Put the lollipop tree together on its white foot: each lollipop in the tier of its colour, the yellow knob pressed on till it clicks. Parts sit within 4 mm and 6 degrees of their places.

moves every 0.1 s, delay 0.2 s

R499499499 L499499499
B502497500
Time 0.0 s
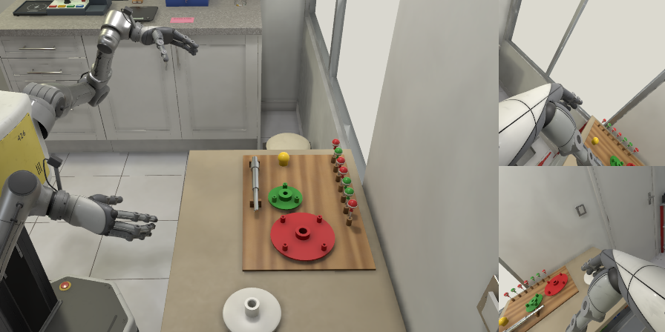C538 R431683442558553562572502431104t509490633i525612635m507613635r489613631e364684350 L443660605565538434430495429104t509510633i525388635m506387635r489387631e348715642

B508490500
B515480500
L500498495 B523471500
B530463500
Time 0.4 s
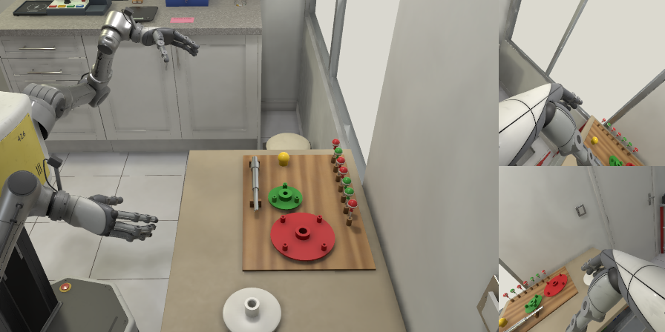C538 R433682439558553562572501431104t509490633i525612635m507613635r489613631e366684346 L445660602565538434430494429104t509510633i525388635m506387635r489387631e351714637

B535456499
B538451499
B540449500
B540448500
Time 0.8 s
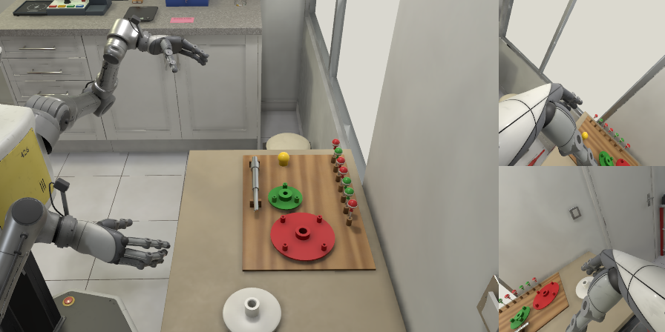C538 R444683417558553562572502431104t509490633i525612635m507613635r489613631e376684325 L456660579564539434430494429104t509510633i525388635m506387635r489387631e361714617

B539450499
B536454499
R498499501 B531459500
B526466500
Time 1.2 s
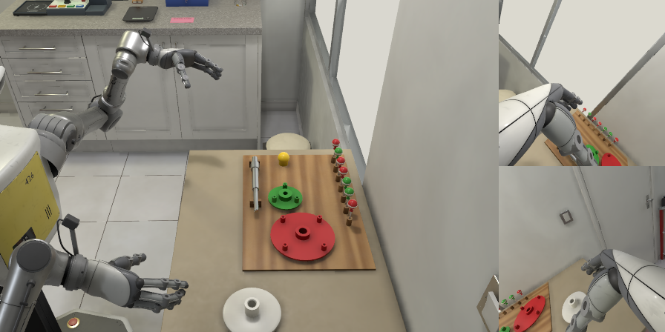C538 R455683392558553562572502431104t509490633i525612635m507613635r489613631e388684301 L467660555564539434430495429104t509510633i525388635m507387635r489387631e373715592

B519476500
B512486500
hold
hold
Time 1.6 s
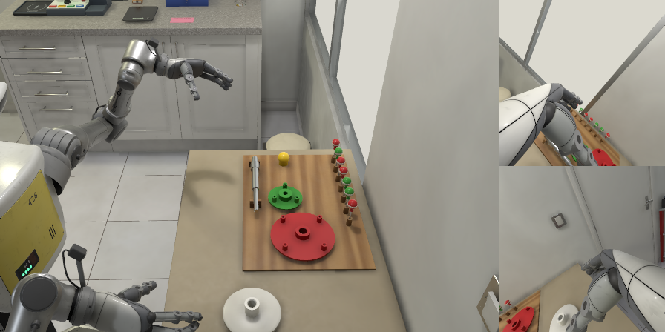C538 R461683379558553562572502431104t509490633i525612635m507613635r489613631e394684288 L473659542564539434430495429104t509510633i525388635m507387635r489387631e379715580

hold
hold
hold
hold
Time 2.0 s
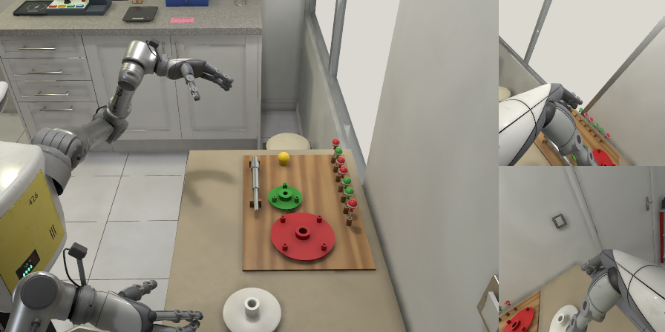C538 R461682380558553562572501431104t509490633i525612635m507613635r489613631e394684288 L473660543564538434430494429104t509510633i525388635m506387635r489387631e379715580

hold
hold
hold
Li498500500m499510500r500504501
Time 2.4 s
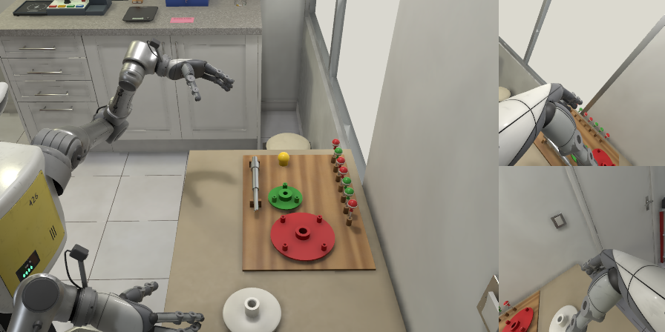C538 R461683380558553562572502431104t509490633i525612635m507613635r489613631e394684288 L473660543564538434430494429104t509510633i525388635m506387635r489387631e379714580

Li495500500m498537491r499525499
Li493500500m499558467r499561478
Li494500500m501548451r501562450
Lm501524462r502535445
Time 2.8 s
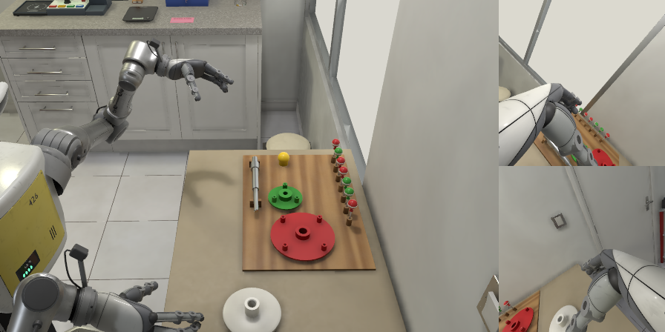C538 R461683380558553562572502431104t509490633i525612635m507613635r489613631e394684288 L473660543564538434430494429085t509510633i520387635m505429623r487421628e379715580

Lm501506484r502508466
Lm501502493r500499489
Lm500500494r500500496
L499500499501500500500t501496500i500506501r500500498
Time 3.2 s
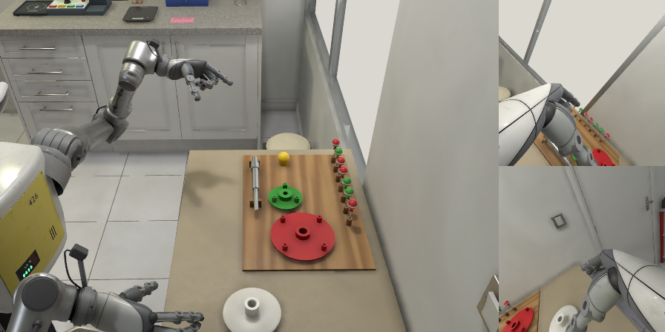C538 R461683380558553562572502431104t509490633i525612635m507613635r489613631e394684288 L473660543564538434430494429073t509510633i517388634m506453585r489457573e379715580

L502504498504501501500t501493501i500510501
L505510496508502502500t501491501i499511501
L507516495512504503500t502491500i500510500
L509520493515505504500t502490500i500510500
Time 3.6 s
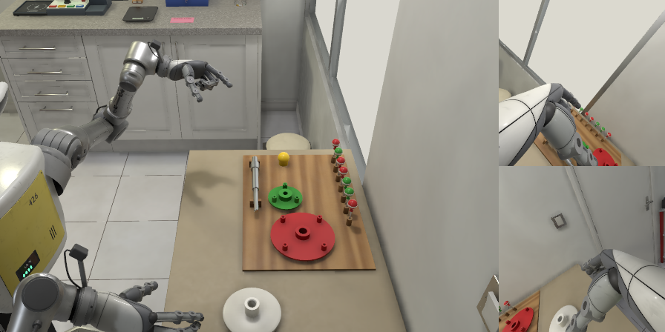C538 R461683380558553562572502431104t509490633i525612635m507613635r489613631e394684288 L475662542563543435429498430062t510503634i516398635m506453580r489457571e379714580

L511522493517505504500t502490500i500510500
L511524493518505504500t502490500i500510500
L511524492518505505500t502490500i500511500
L512524492518505505500t502490500i500511500
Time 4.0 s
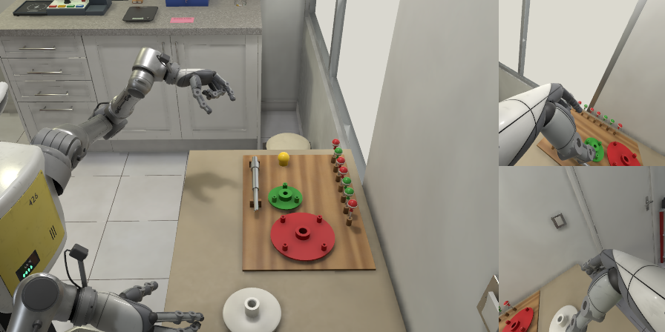C538 R461683380558553562572502431104t509490633i525612635m507613635r489613631e394684288 L479673540555562444424509436042t512490634i516411635m506453580r489457571e378710581

L512524492518505504500t502490500i500505500
L511525492518505504500t501492500i500505500
L511524491518505504500t500501500i500501500
L512524491518505505500t500492498i501515497m500500499r500500499
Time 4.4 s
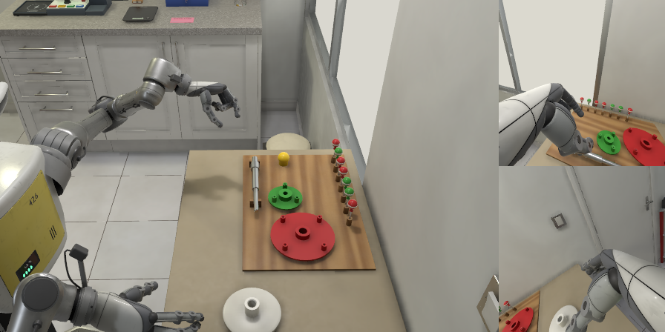C538 R461683380558553562572502431104t509490633i525612635m507613635r489613631e394684288 L484684537546578459418520446025t514478634i517420635m506453580r489457571e379704583

L512525491518505505500t500501500i500501500m500500501r499500500
L511525491518505504500t500498500i499500500m500500501r500500501
L511525491517505504500t500492499i500507499m501500500r500500499
L511525491517505504500t502473493i503527492m500500497r500500497e516471502
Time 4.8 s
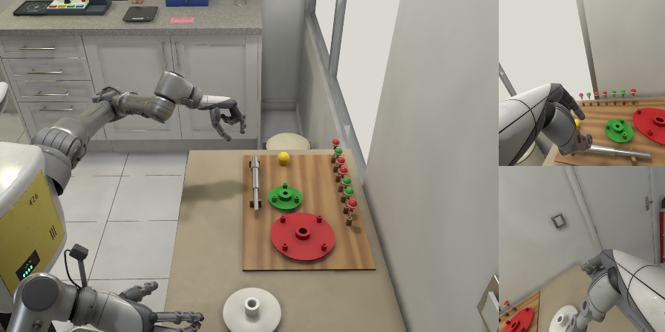C538 R461683380558553562572502431104t509490633i525612635m507613635r489613631e394684288 L490696534538590478413527459021t514477634i517425635m506453580r489457571e384695585

L512525491518506504500t500501501i500497501m500500501r501500500
L512525491518506504500t498509502m500500501r500500501
L511526491518505505500r500500502
L510527493518505505500
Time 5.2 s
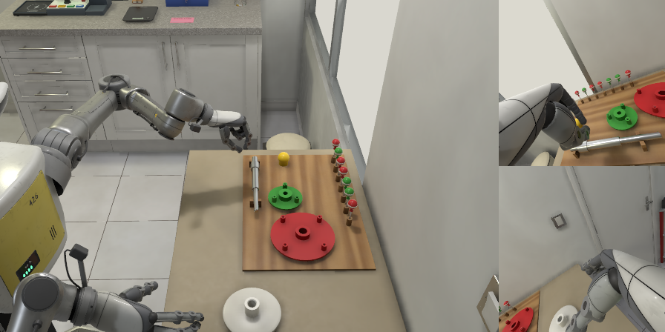C538 R461683380558553562572502431104t509490633i525612635m507613635r489613631e394684288 L495708531531595500408530474012t515470633i517430635m507453580r490457571e391682585

L509526497517505504500
L507527499517506504500
L506527501517506505500
L506526503516505505500
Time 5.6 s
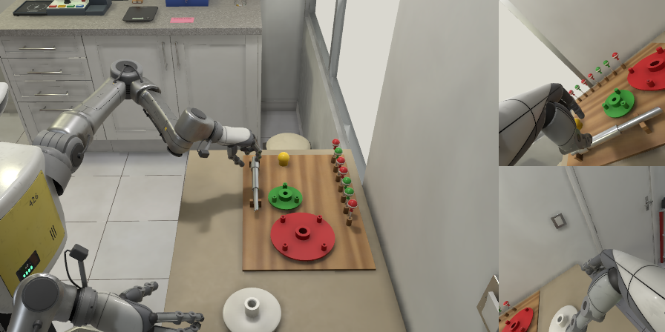C538 R461683380558553562572502431104t509490633i525612635m507613635r489613631e394684288 L499719531526594524405529488019t515474634i517425636m507453580r489457572e402674583

L504522503513504504500
L502516502510503502500
L500508501506502501500
hold
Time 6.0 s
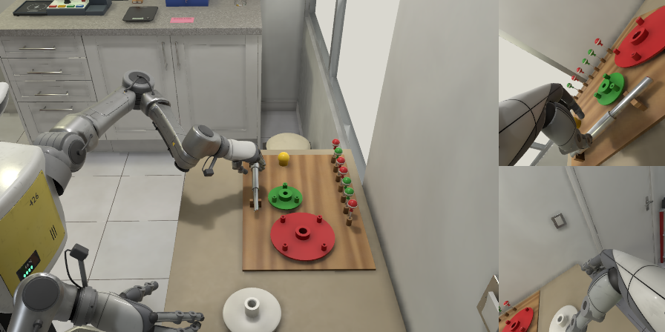C538 R462683380558553562572502431104t509490633i525612635m507613635r489613631e394684288 L502729533522589541403525500019t515474634i517425636m507453580r489457572e408683581

hold
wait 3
L498498499
hold
hold
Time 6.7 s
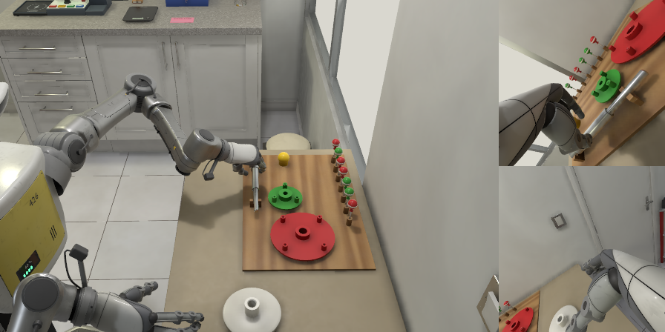C538 R461683380558553562572502431104t509490633i525612635m507613635r489613631e394684288 L502729533522588542403524501019t515474634i517425636m507453580r489457572e408684581

hold
L501506503
L502514506500499500500
L503518507
L502518506
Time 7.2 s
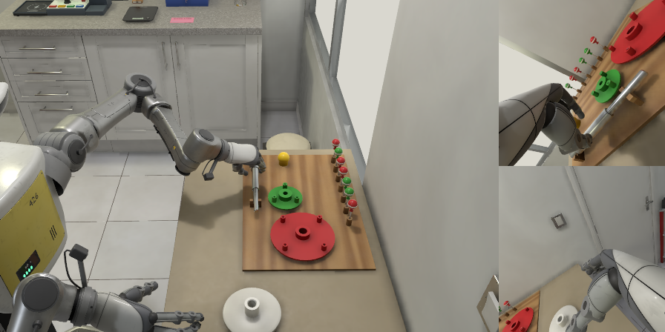C538 R461683380558553562572502431104t509490633i525612635m507613635r489613631e394684288 L502732534522588542403524500019t515474634i517425636m507453580r489457572e408686581

L501510504
L500503501
hold
hold
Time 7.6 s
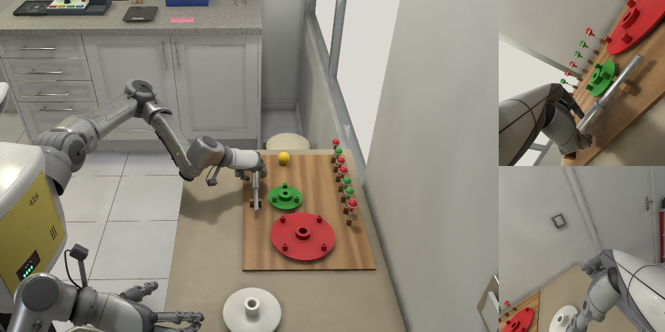C538 R461683380558553562572502431104t509490633i525612635m507613635r489613631e394684288 L503737536522588542403524500019t515474634i517425636m507453580r489457572e408689580

Lt500499501i499503500
Lt501496501i500506500
Lt501495500i500506500
Lt501494500i500507500
Lt501495500i500506500
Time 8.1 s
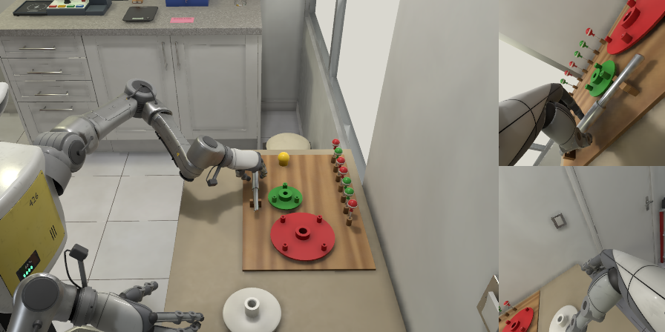C538 R461683380558553562572502431104t509490633i525612635m507613635r489613631e394684288 L503737536522588542403524500013t515471635i517430636m507453580r489457572e408689580

Lt501496500i501507500
Lt500497499i501505499
Lt501491497i502510496m500500498r500500498
Lt501485495i502515494m500500496r500500497
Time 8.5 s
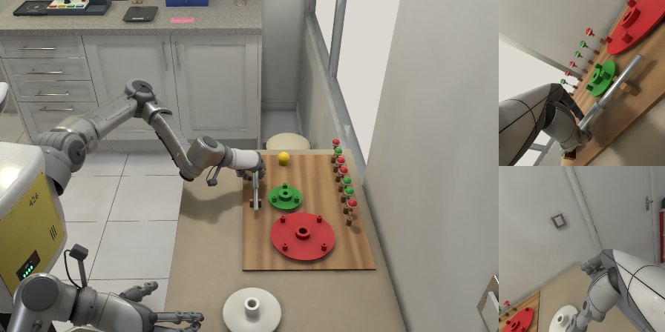C538 R461683380558553562572502431104t509490633i525612635m507613635r489613631e394684288 L503737536522588542403524500009t515468635i517434637m507453580r489457572e408689580

Lt501483495i502515494r500500497
L498497500t501483495m500500497r500500497
L498489500t501484495m500500497r500500497
L499479498t501484495m500500497r500500497
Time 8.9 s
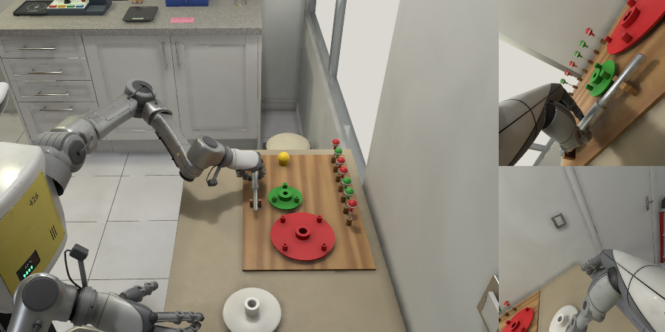C538 R462683380558553562572502431104t509490633i525612635m507613635r489613631e394684288 L503737536522588542403524500007t516467634i517435635m507453576r489456568e407689580

L499469490497502501500t501484495m500500497r500500497
L498464481493504503500t501484495m500500497r500499497e507476499
L498469470489506506500t501484495m500500497r500499497e511481497
L498477461486507508500t501485496m500500497r500499497e514491495
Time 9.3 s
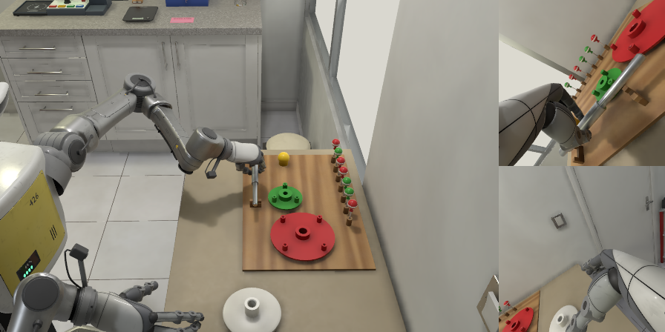C538 R461683380558553562572502431104t509490633i525612635m507613635r489613631e394684288 L503727532521590537402522501007t516467634i517435635m507452572r489456564e408681581

L499483458485508508500t501485496m500500497r500499498
L499483457484508508500t501484495m500499498
L499483457484508508500t502484495m500499498r500498499
L499483457484508508500t502484495
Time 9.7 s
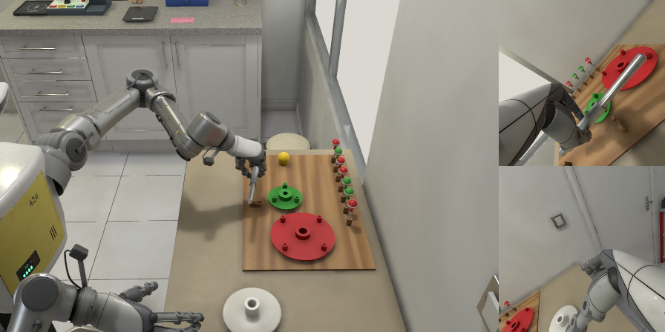C538 R462683380558553562572502431104t509490633i525612635m507613635r489613631e394684288 L503719514513598516401511509007t516467634i517435635m507452569r489455561e414679578

L499484457484508508500t502484495
L499484457484509508500t502484495
L499484457483509508500t502484495
L499485458483508508500t502484495
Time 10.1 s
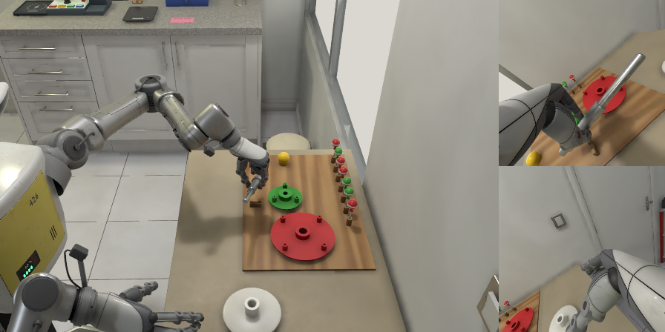C538 R461683380558553562572502431104t509490633i525612635m507613635r489613631e394684288 L502713495501600492402502519007t516467634i517435635m507451567r489453560e423682574

L499485457484508508500t502484495
L500485457484508508500t502484495
L500485457484508508500t502484495
L499486457484508508500t502484495
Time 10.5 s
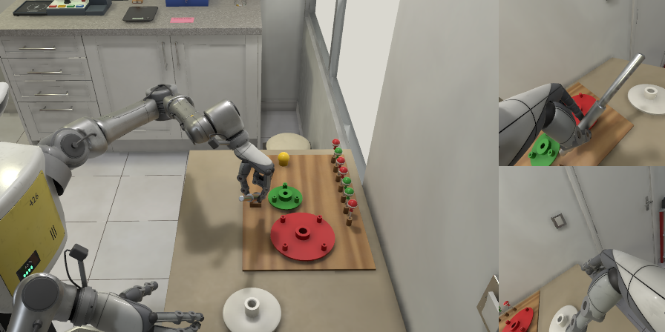C538 R461683380558553562572502431104t509490633i525612635m507613635r489613631e394684288 L501707476487594470405497531007t516467634i517435635m507451567r489453560e433687567

L499487457484508508500t502484495
L500487457484508508500t502484495
L500489457484508508500t502484495
L499491456484508508500t502484495
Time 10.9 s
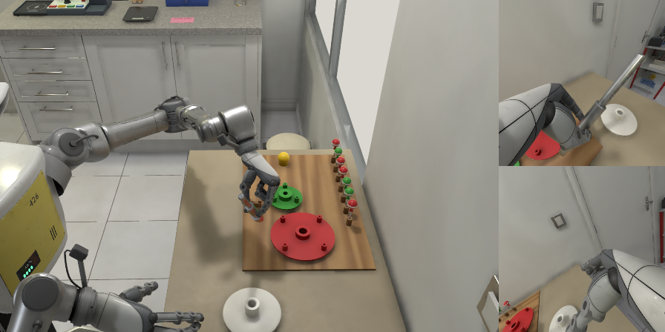C538 R461683380558553562572502431104t509490633i525612635m507613635r489613631e394684288 L501701457471583452410494544007t516467634i517435635m507451567r489453560e443694557

L499494455484507508500t502485496
L499496455484507508500t502485496
L499498455484508508500t502484495
L499501455484508508500t502484495
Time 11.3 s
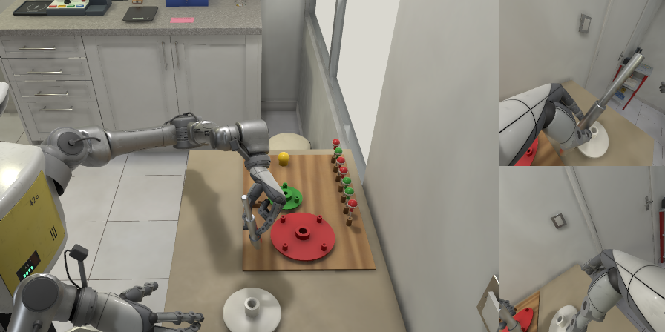C538 R461683380558553562572502431104t509490633i525612635m507613635r489613631e394684288 L500698437455565439417494556008t516467634i517435635m507451567r489453560e451703544

L499505456485507508500t502484495
L499509461486506507500t502484495
L499515476491503504500t502484495
L499519491496501501500t502484495
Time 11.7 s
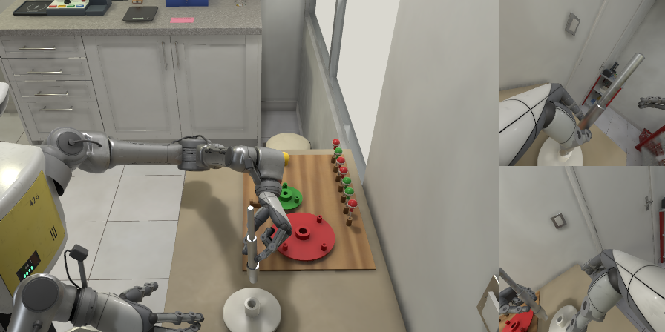C538 R461683380558553562572502431104t509490633i525612635m507613635r489613631e394684288 L500699418441545433425498566007t516467634i517435635m507451567r489453560e456714529

L499517500t502484495
L499510501t502484495
L499504501t502484495
Lt502484495
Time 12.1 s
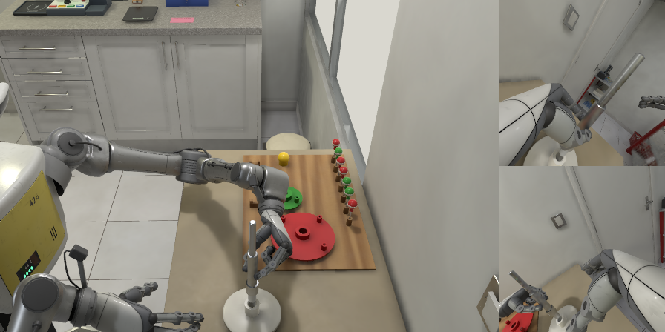C538 R461683380558553562572502431104t509490633i525612635m507613635r489613631e394684288 L500706415440542432425500566007t516467634i517435635m507451567r489453560e454719526

Lt502484495
Lt502484495
Lt502484495
Lt502484495
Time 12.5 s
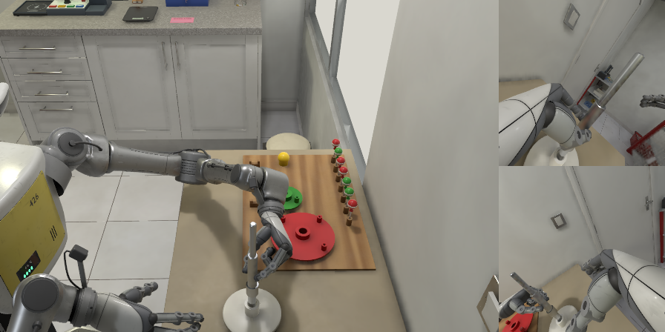C538 R461683380558553562572502431104t509490633i525612635m507613635r489613631e394684288 L500706415440542432425500566007t516467634i517435635m507451567r489453560e454719527

Lt502484495
L498499501t502484495
Lt502484495
Lt502484495
Lt502484495
Lt502484495
L499502500t502484495
L499507500t502484495
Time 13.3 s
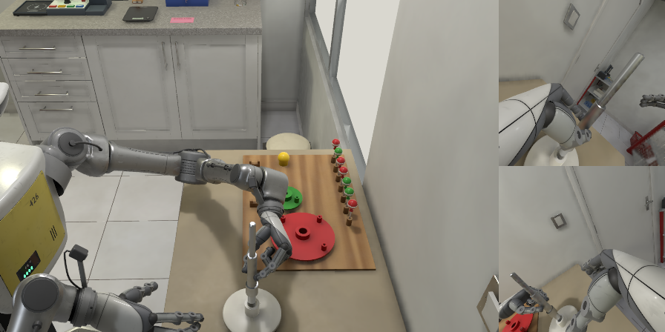C538 R461683380558553562572502431104t509490633i525612635m507613635r489613631e394684288 L500706416440542432425500566007t516467634i517435635m507451567r489453560e454719527

L499510500501500500500t502484495
L499510500t502484495
L499507500t502484495
Lt502484495
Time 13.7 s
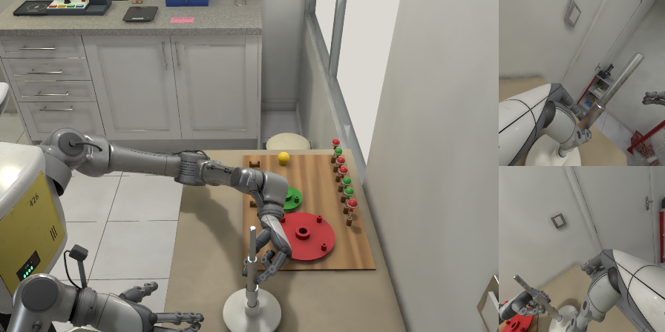C538 R461683380558553562572502431104t509490633i525612635m507613635r489613631e394684288 L500710415440543433425499566007t516467634i517435635m507451567r489453560e453721527

Lt502484495
Lt502484495
Lt502484495
L499502501t502484495
L499507501t502484495
L498512501t502484495
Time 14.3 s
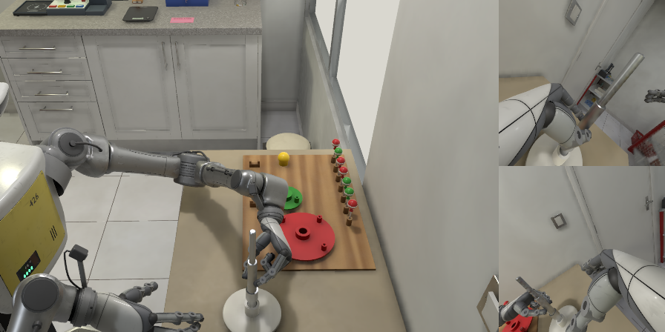C538 R461683380558553562572502431104t509490633i525612635m507613635r489613631e394684288 L500712415440543433425499566007t516467634i517435635m507451567r489453560e453721527

L499513501t502484495
L499510501t502484495
Lt502484495
Lt502484495
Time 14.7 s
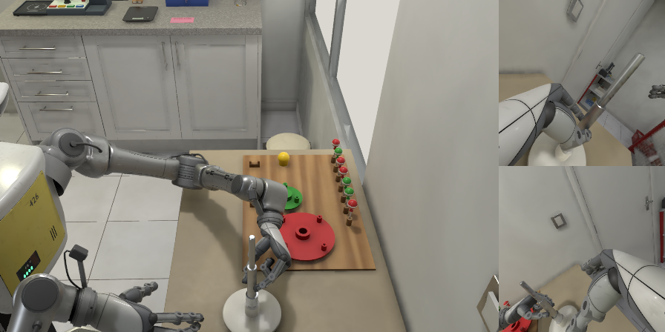C538 R461683380558553562572502431104t509490633i525612635m507613635r489613631e394684288 L500717416440543433425499566007t516467634i517435635m507451567r489453560e451724526

Lt502484495
Lt502484495
L499500500t501492498i501508498
Lt500499500i500501500
Lt500501500i500499500
hold
Lt500501500i500499500
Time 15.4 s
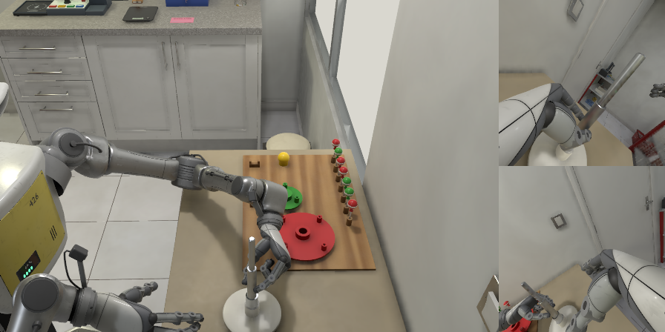C538 R461683380558553562572502431104t509490633i525612635m507613635r489613631e394684288 L499717415440543433425499566010t515468634i517433636m507451567r489453560e451724526

hold
Lt499505500i499495500m500500501r500500501
Lt499508500i500491500m500500502r500502505
Lt499510500i500488500m500501508r500501505
Lt498511500i500488500m499500506r500501506
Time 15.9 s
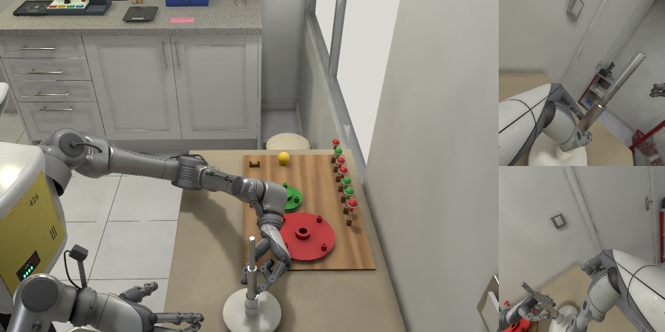C538 R461683380558553562572502431104t509490633i525612635m507613635r489613631e394684288 L499717415440543433425499566017t515473634i516428636m507451568r489454562e451724526

Lt499509500i500490500m499500507r500501505
Lm500501506r500502505
Lm500501505
hold
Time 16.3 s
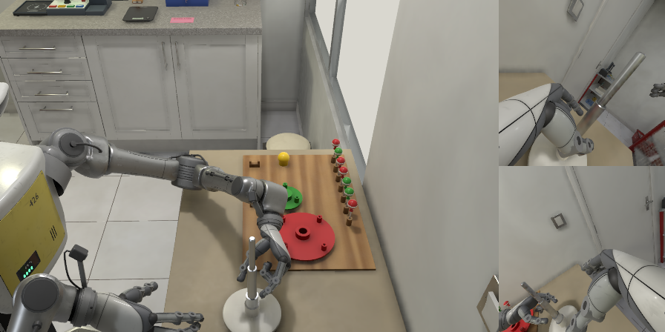C538 R461683380558553562572502431104t509490633i525612635m507613635r489613631e394684288 L499717415440543433425499566035t513484634i516414636m507452578r489456569e451724526

Lr500500501
hold
L502495504
L508488511
L514481518
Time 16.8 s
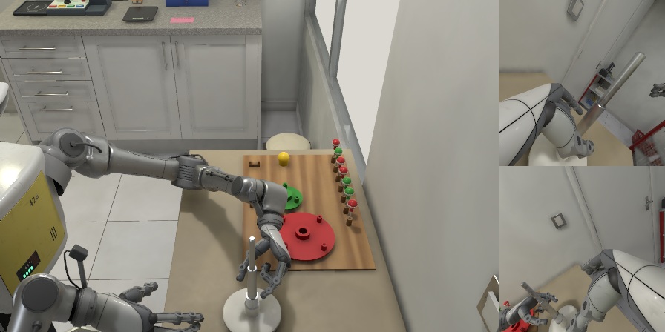C538 R461683380558553562572502431104t509490633i525612635m507613635r489613631e394684288 L500717416440543433425499566036t513485634i516414636m507453580r489456571e451724527

L519475524
L522479533501498499500
L524490543503494498500
L523500549505491497500
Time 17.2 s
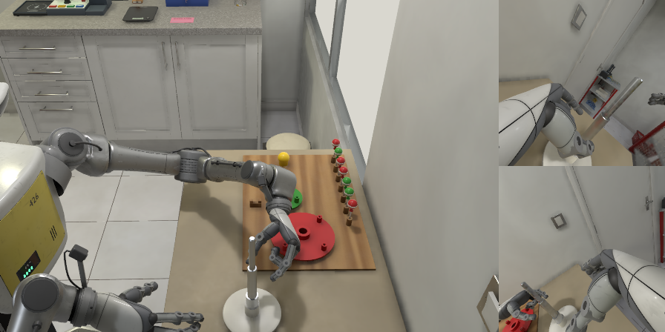C538 R461683380558553562572502431104t509490633i525612635m507613635r489613631e394684288 L508708426441544432424499565036t513485634i516414636m507453580r489456571e454717530

L522506551506490497500
L522509551506490497500
L521510550506490497500
L521509549506490497500
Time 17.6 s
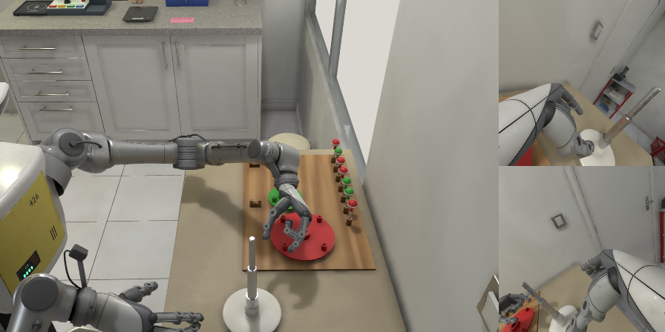C538 R461683380558553562572502431104t509490633i525612635m507613635r489613631e394684288 L519711447453551428416498554036t513485634i516414636m507453580r489456571e449713541

L521509550507490497500
L521509550507490496500
L521510549506490496500e492490515
L520515544507489497500
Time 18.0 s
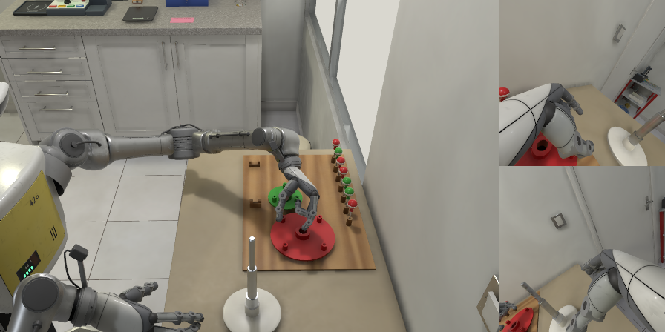C538 R461683380558553562572502431104t509490633i525612635m507613635r489613631e394684288 L529715468466560427409497541036t513485634i516414636m507453580r489456571e444710549

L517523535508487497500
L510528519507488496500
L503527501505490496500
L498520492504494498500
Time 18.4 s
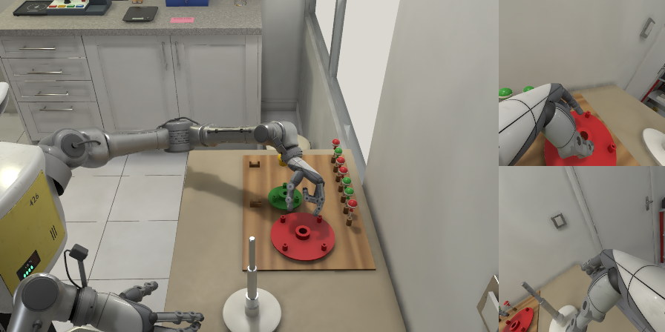C538 R461683380558553562572502431104t509490633i525612635m507613635r489613631e394684288 L537725484481568429403499525036t513485634i516414636m507453580r489456571e440709554

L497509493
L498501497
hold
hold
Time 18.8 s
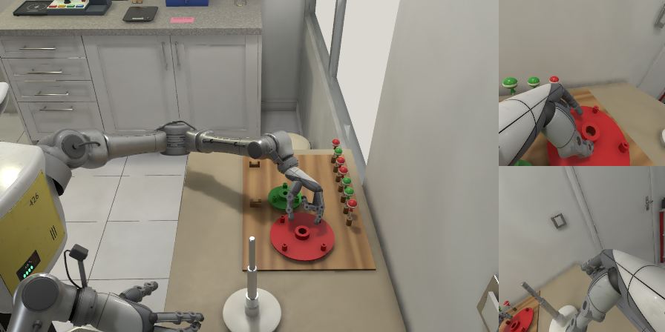C538 R461683380558553562572502431104t509490633i525612635m507613635r489613631e394684288 L537731482486571431402500519036t513485634i516414636m507453580r489456571e438712555

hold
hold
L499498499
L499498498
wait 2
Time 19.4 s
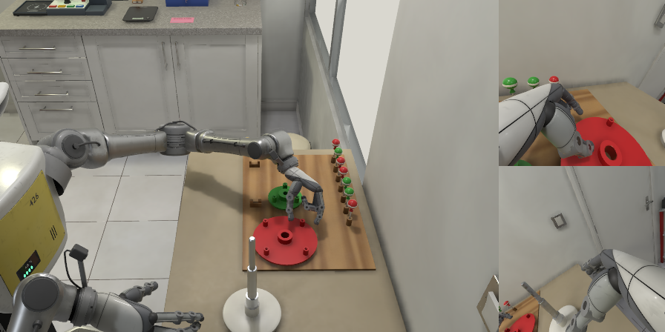C538 R461683380558553562572502431104t509490633i525612635m507613635r489613631e394684288 L537730481486571431402500519036t513485634i516414636m507453580r489456571e438712554

hold
L492496498
L485493496500501500500
L478494494500502500500
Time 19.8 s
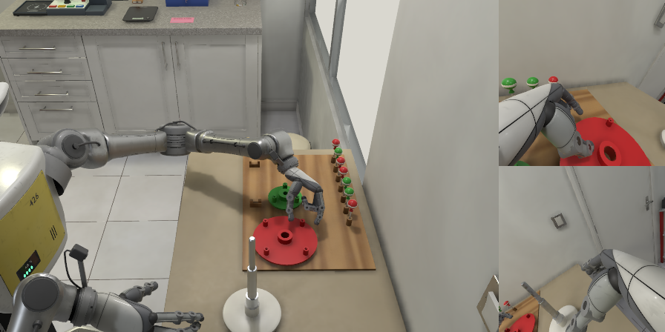C538 R462683380558553562572502431104t509490633i525612635m507613635r489613631e394684288 L536730481486571431402500519036t513485634i516414636m507453580r489456571e437712555

L474498492500502500500
L476502493500502500500
L482504495
L489504497499501500500
